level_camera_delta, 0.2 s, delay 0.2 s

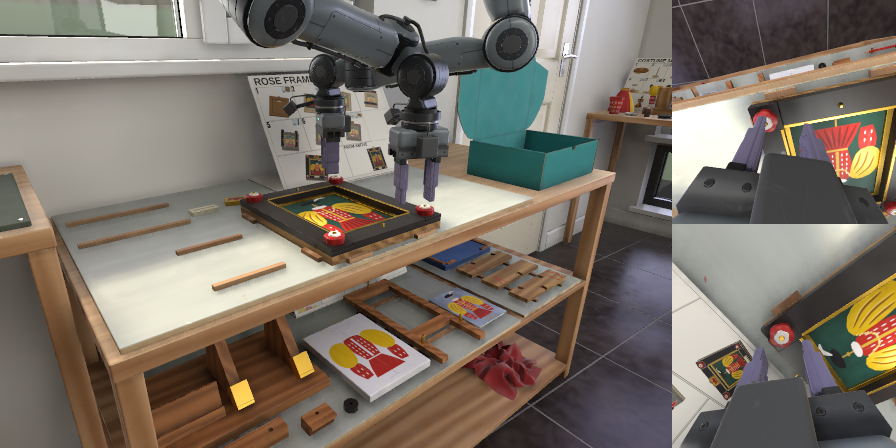R -16 246 1004, 0 100 0, 21 0 -98, 46. L 144 246 777, -1 100 0, -97 0 -25, 46. Base. Camera 326, 0 36 93, 100 1 0

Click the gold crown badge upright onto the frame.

R455498488500460500508 L418496457500441500500 B500500500
